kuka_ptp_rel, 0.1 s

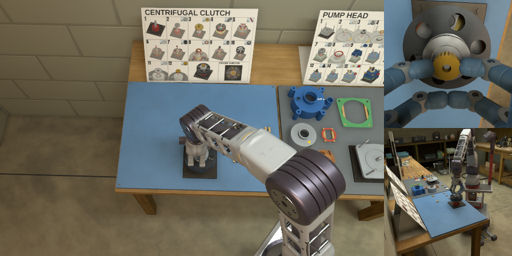R joints 11 17 117 1 46 -144, 758 -86 108, 2 1 -100, -68 74 -1, 22, tips 18 -20 131, 18 18 131, -18 6 126, -18 -7 126. Torso joints 346. Base. Camera 518 217 1199, 26 -31 -92, -77 -64 0

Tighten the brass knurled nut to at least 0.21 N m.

PTP_REL {A1 0.37, A2 0.19, A3 -0.35, A4 -0.05, A5 0.16, A6 11.52}
GRIP(6.9)
